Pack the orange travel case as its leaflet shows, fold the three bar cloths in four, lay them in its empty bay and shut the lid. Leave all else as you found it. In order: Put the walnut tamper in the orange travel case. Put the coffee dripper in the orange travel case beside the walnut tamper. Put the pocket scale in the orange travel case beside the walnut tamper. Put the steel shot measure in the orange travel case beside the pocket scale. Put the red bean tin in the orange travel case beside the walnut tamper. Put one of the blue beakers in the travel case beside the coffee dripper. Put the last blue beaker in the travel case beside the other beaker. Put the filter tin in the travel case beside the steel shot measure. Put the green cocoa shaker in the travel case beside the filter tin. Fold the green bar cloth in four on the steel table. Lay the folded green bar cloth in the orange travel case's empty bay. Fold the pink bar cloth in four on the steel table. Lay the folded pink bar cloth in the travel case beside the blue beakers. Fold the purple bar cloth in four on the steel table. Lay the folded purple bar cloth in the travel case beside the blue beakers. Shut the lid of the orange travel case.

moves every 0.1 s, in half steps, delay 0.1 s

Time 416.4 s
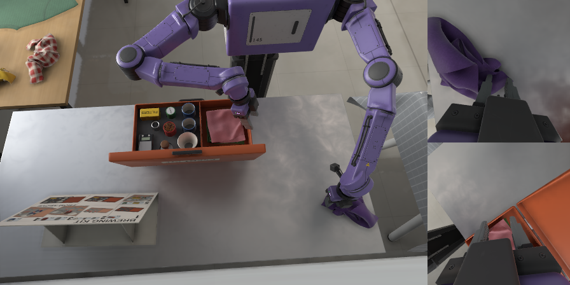C567 R529732370536592485461500408048e430689403 L605774303500600490400500494030e624682381

L500514502
L500516502
L500512500
hold
hold
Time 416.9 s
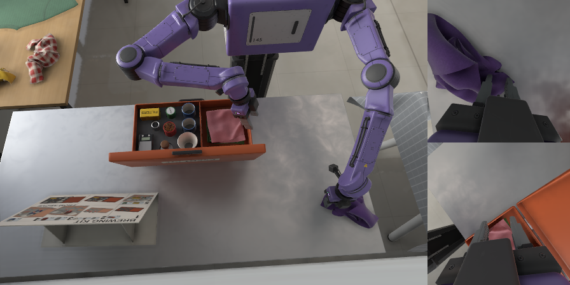C567 R529732370536592485461500408048e430689403 L604776303500600490400500494030e623684381

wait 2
L502504500
L502506500
hold
L500506500
hold
L500506500
L500508500
L500508500500500500494
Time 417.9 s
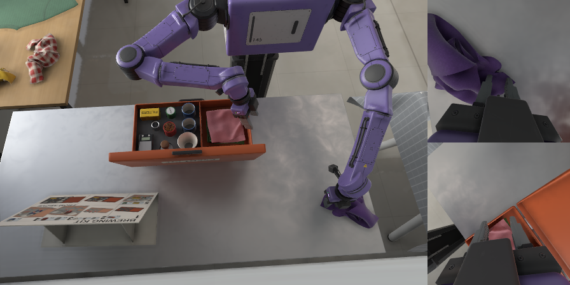C567 R529732370536592485461500408048e430689403 L605777303501599490400500494030e623685381

L502508500
L504508500500500500492
L504508500502500500494
L504508500502500500492
L504508500
